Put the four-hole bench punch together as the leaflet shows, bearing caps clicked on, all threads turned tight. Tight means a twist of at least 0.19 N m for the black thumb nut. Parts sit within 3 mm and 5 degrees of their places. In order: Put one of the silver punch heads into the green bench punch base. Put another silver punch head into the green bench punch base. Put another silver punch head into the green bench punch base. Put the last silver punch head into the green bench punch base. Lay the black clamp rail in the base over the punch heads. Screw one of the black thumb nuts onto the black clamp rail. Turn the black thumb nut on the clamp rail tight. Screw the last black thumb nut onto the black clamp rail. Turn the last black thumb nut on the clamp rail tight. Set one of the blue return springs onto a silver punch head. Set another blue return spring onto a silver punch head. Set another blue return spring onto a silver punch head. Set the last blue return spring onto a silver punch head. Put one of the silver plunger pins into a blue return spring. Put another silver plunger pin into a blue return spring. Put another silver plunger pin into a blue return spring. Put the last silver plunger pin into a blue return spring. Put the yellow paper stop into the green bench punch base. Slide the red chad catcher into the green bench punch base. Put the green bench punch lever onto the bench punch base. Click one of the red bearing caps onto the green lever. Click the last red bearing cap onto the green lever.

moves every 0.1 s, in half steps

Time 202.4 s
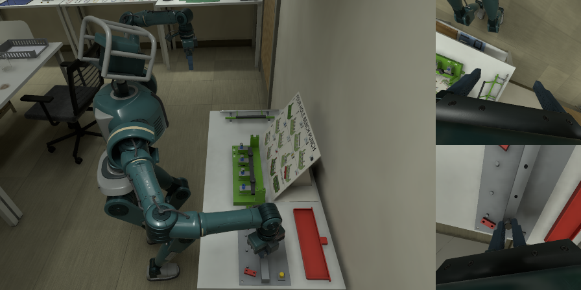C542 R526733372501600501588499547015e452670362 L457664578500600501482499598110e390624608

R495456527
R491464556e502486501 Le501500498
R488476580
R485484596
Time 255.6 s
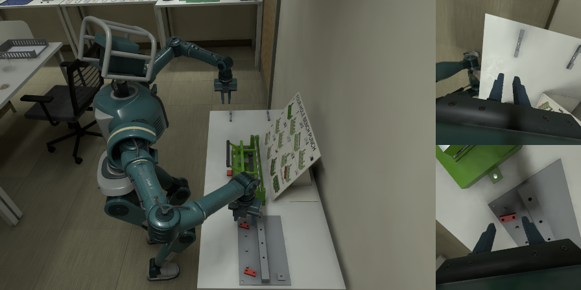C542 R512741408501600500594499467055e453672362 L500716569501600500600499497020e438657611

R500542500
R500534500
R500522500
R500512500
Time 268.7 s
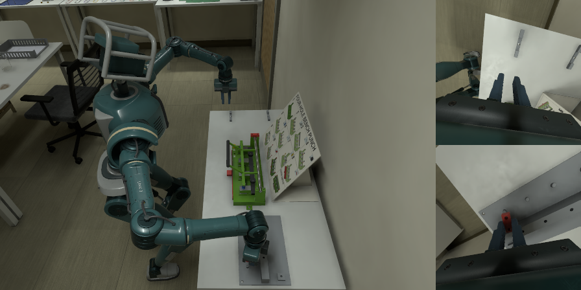C542 R517737371501600500530500595015e442671358 L500716569501600500600499497020e438657611

R522462594500488500500e533496511
R522472599500488500500e543496514
R522474602502488501500e548496518
R522474602502488501500e552498522
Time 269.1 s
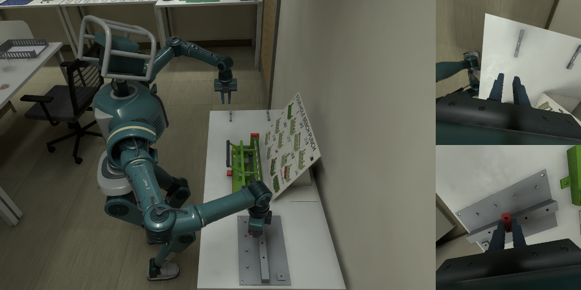C542 R522730393500600500521500598015e451670361 L500716569501600500600499497020e438656611

R523472601500488500500e558496527
R522474599500488500500
R521474601501488498500
R522474602501488498500
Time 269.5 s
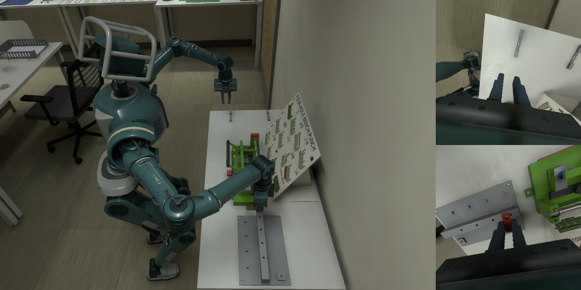C542 R526724415501600500512500599015e463670368 L500716569501600500600499497020e438657611

R522474599500488500500
R521478588500488500500
R516484573500490500500
R510496549500494500500
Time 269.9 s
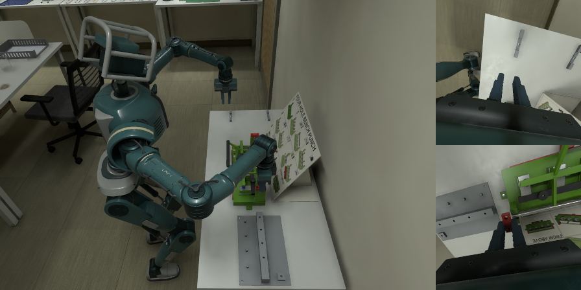C542 R530720433501600499504501600015e475669379 L500716569501600500600499497020e438657611

R506504529
R504508514
R500508506
R500506500
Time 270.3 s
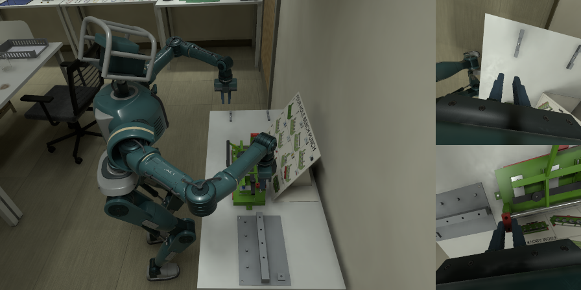C542 R531722435501600500503500600015e478669381 L500716569501600500600499497020e438657611

hold
hold
R500500500
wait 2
R500502500502498501500
R500504500
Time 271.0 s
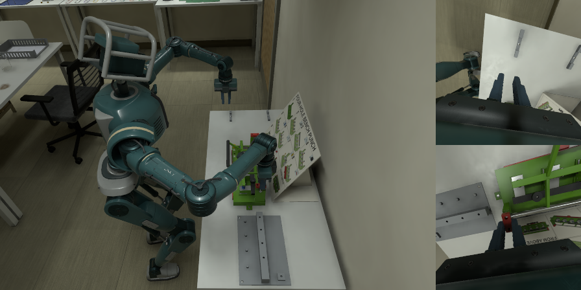C542 R531722435500600500502500600015e478669381 L500716569501600500600499497020e438657611

R500506500503498500500
R500508500
R500510500
R500512500
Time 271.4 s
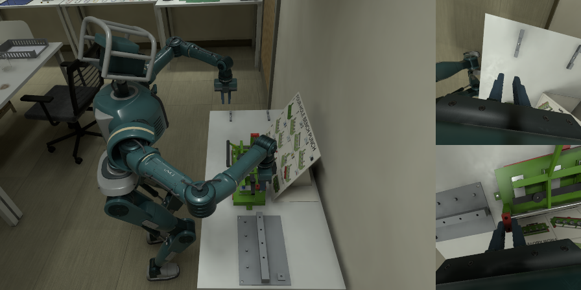C542 R531724435501600501502499600015e477670381 L500716569501600500600499497020e438657611

R500512500
R500512500
R500512500
R500516500
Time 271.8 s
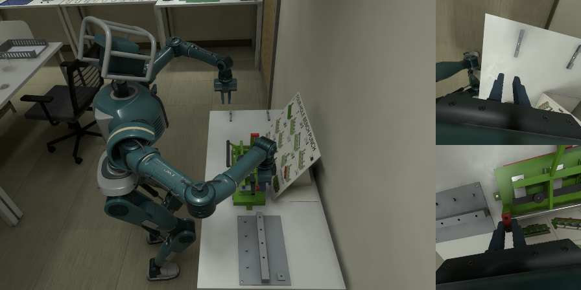C542 R531725435501600501502499600015e477671381 L500716569501600500600499497020e438657611

R500520500e503498503
R500526500
R500530500
R500502500
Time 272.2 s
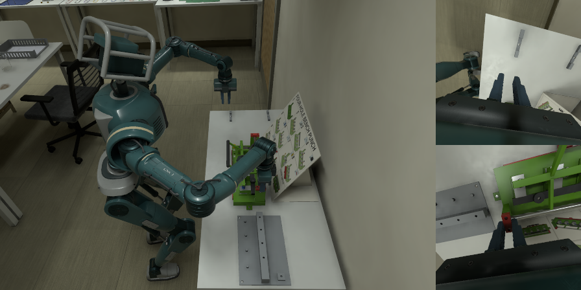C542 R531726435501600502502498600016e477670381 L500716569501600500600499497020e438657611

R500498500
hold
hold
hold
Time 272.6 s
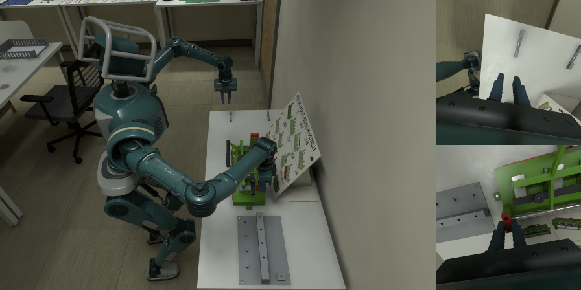C542 R531725435500600501502499600015e478670381 L500716569501600500600499497020e438657611

hold
R500498500
R500496500
R500496500
hold
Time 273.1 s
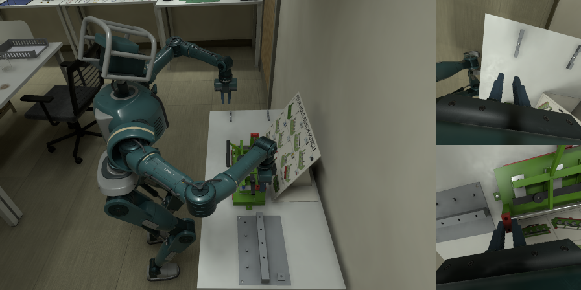C542 R531725435501600501502499600015e478670381 L500716569501600500600499497020e438657611

hold
R500488500
R500478500
R500484500
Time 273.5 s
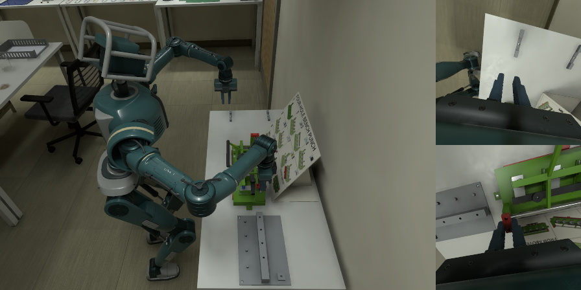C542 R531722435501600501502499600015e477669381 L500716569501600500600499497020e438657611

hold
hold
R500500500498500499500
R500502500497500495500
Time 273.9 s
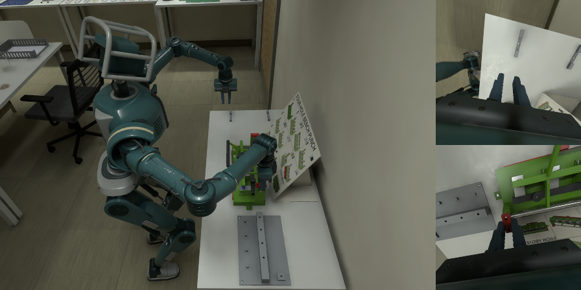C542 R531722435501600500502500600015e477669381 L500716569501600500600499497020e438657611

R500504500496500489500
R498508499498500490500
R498510499
R501512498
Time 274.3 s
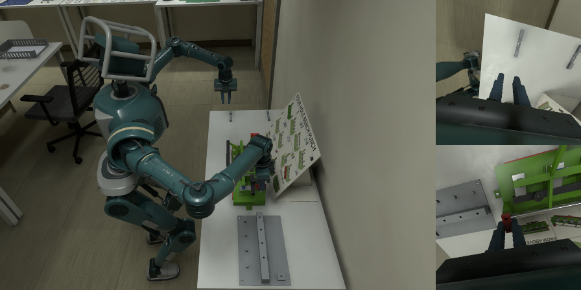C542 R531724435507600499502501600015e476669379 L500716569501600500600499497020e438657611

R500512500
R500512500
R500512500
R500512500
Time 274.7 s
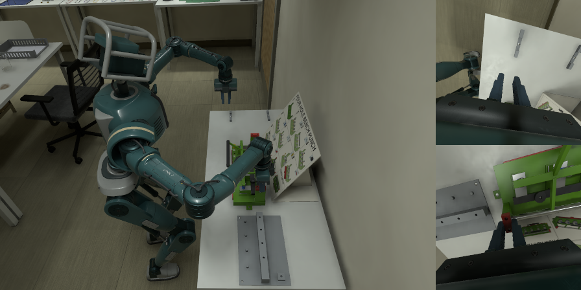C542 R531726435507600499502501600015e476670380 L500716569501600500600499497020e438657611

R500514500
R500518500
R500522500
R500528500
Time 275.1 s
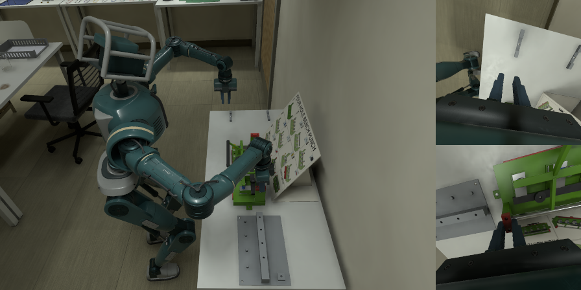C542 R531726435507600500502500600015e476670379 L500716569501600500600499497020e438657611

R500532500
R501502498
hold
hold
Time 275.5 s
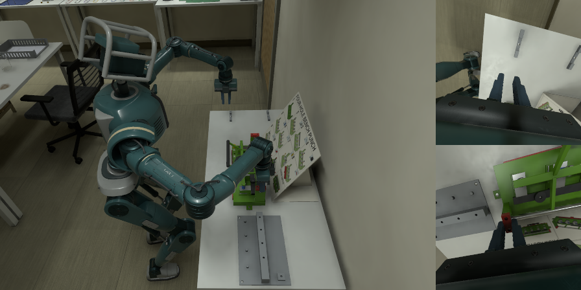C542 R531726435506600499502501600015e476670380 L500716569501600500600499497020e438657611

hold
hold
hold
R499498502
R499496502
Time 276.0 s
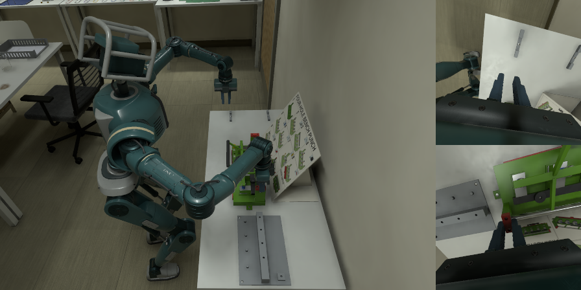C542 R531726435507600499502501600015e476670380 L500716569501600500600499497020e438657611

R500496500
hold
hold
hold
R500488500
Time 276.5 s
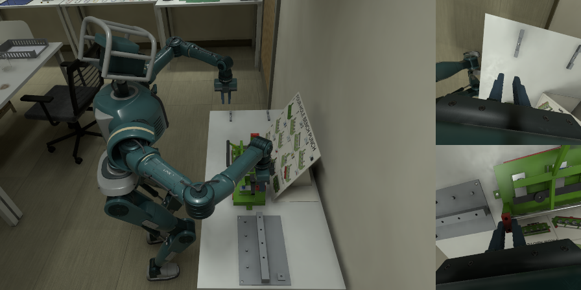C542 R531725435507600499502501600015e476670380 L500716569501600500600499497020e438657611

R500478500
R500482500
hold
hold
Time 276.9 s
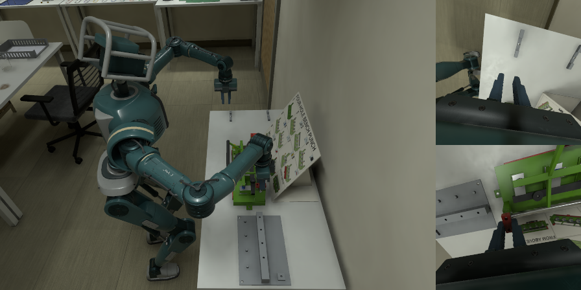C542 R531722435507600499502501600015e476669380 L500716569501600500600499497020e438657611

hold
R500502500
R499504502500500497500
R499506502
R499508502500500497500
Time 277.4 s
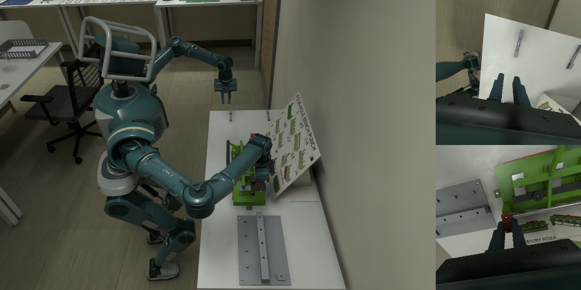C542 R531723435508600499502501600015e476669379 L500716569501600500600499497020e438657611

R500512500
R500512500
R500512500
R500514500
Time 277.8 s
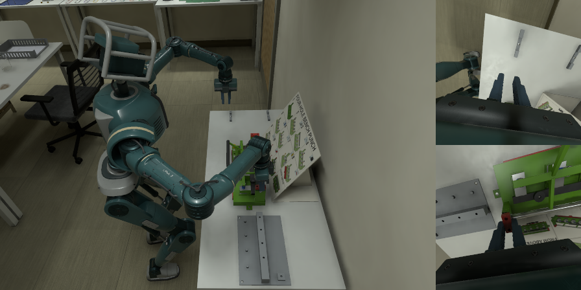C542 R531725435509600499502501600015e476670379 L500716569501600500600499497020e438657611

R499512502
R499514502
R499518502
R497522500
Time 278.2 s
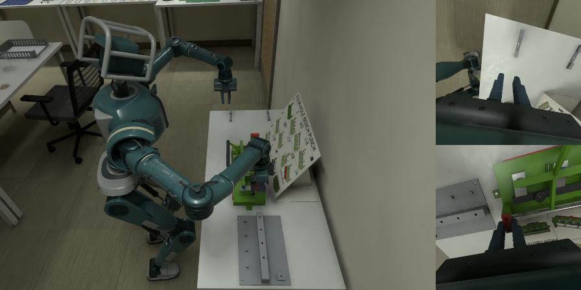C542 R531726435510600499502501600015e476670379 L500716569501600500600499497020e438657611

R497528500
R497532500
R497536500
R500502500499500502500
